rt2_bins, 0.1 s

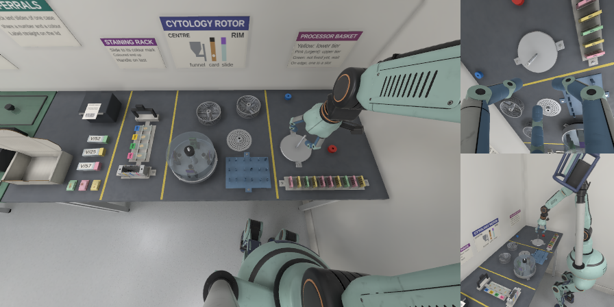R 384 74 179, 21 5 -98, -80 58 -15, 51, tips 0 -34 147, 29 17 146, -29 17 146. Base. Head 17 66. Camera 31 227 671, 39 12 -91, 28 -96 0

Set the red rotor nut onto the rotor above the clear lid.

0 137 108 124 127 135 123 164 128 128 128 128 128 128 128 128 128 128 128 128 128 128
